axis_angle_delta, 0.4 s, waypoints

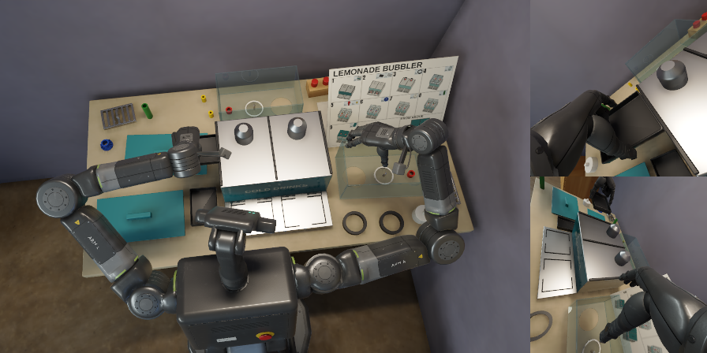R 411 -406 274, 0 0 -100, 64 77 0, 96, tips 15 -12 123, 21 106 124, 4 106 125, -13 107 122, -28 104 102. L 498 87 234, 7 5 -100, -100 -1 -7, 60, tips 17 4 125, 15 -97 126, 6 -45 63, -10 -43 56, -22 -42 51. Base. Camera -41 -53 1343, 36 -5 -93, -12 -99 1

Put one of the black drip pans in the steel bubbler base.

right position: 0.1 0.3 0.1; rotation: -0.83 0.56 0.01 0.2; thumb: 0.0 0.0 0.0; index: 0.0 0.0 0.0; ring: 0.0 0.0 0.0
left position: 0.1 0.2 0.0; rotation: -0.73 0.66 -0.15 0.2; gripper: 4.4; thumb: -0.1 -1.4 0.2; index: 0.0 1.3 0.2; middle: 0.0 0.0 0.0; ring: 0.0 0.0 0.0; little: 0.0 0.0 0.0
base: -2.3 -2.0 0.0
